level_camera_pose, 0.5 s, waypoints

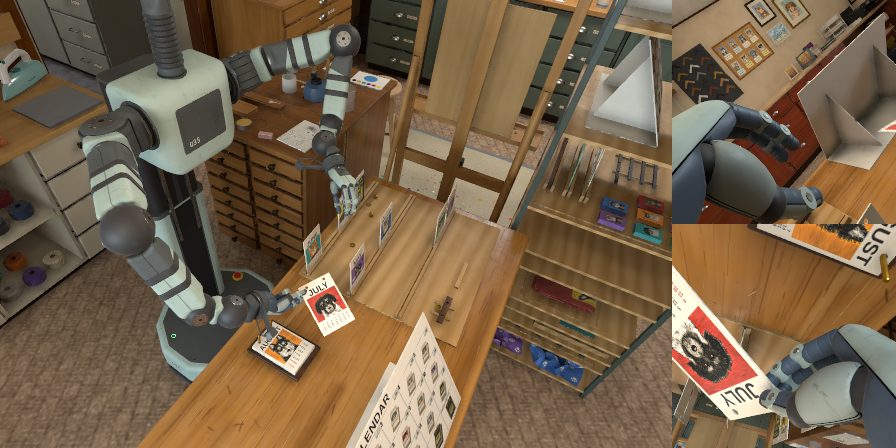R -46 882 637, 85 -8 52, -11 94 32, 0, tips 13 36 104, 19 46 105, 6 45 105, -8 30 51. L 54 779 834, 11 82 -56, -50 53 69, 33, tips 13 -16 105, 20 -62 105, 6 -62 105, -9 -34 55. Base. Camera 1048, 3 71 71, 100 -4 0
R489721409585492552489594532000t500500500i500500500m500500500r500500500 L513695459511582444450553569033t500500500i500500500m500500500r500500500 B500500500

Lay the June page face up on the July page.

R463739378554512584494599490001t502518492i498491496m499491495 L498708465502594465420523556033r500500499
